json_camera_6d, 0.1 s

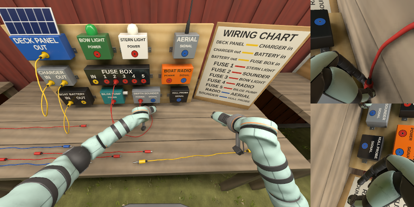R 295 72 512, 50 16 85, -71 -50 51, 12, tips 13 22 104, 13 57 105, 5 37 63. L -44 47 732, -35 8 93, -87 35 -36, 2, tips 13 -27 104, 13 -48 105, 6 -37 57. Base. Head 0 36. Camera 561, 0 -72 -70
{"right": {"position": [0.295, 0.072, 0.512], "rotation": [-0.504, 0.854, 0.131, -0.706, -0.495, 0.506], "gripper": 0.012, "thumb": [0.013, 0.022, 0.104], "index": [0.013, 0.057, 0.105], "middle": [0.005, 0.037, 0.063]}, "left": {"position": [-0.044, 0.047, 0.732], "rotation": [0.353, 0.934, 0.053, -0.867, 0.348, -0.357], "gripper": 0.002, "thumb": [0.013, -0.027, 0.104], "index": [0.013, -0.048, 0.105], "middle": [0.006, -0.037, 0.057]}, "base": [0.000, 0.000, 0.000], "head": [-0.002, 0.631]}

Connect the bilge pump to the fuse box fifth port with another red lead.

{"right": {"position": [0.295, 0.072, 0.512], "rotation": [-0.504, 0.854, 0.132, -0.706, -0.495, 0.506], "gripper": 0.012, "thumb": [0.013, 0.022, 0.104], "index": [0.013, 0.056, 0.105], "middle": [0.005, 0.037, 0.062]}, "left": {"position": [-0.042, 0.052, 0.714], "rotation": [0.348, 0.936, 0.050, -0.871, 0.342, -0.352], "gripper": 0.000, "thumb": [0.015, -0.047, 0.097], "index": [0.017, -0.029, 0.097], "middle": [0.005, -0.037, 0.055]}, "base": [0.000, 0.000, 0.000], "head": [-0.005, 0.628]}
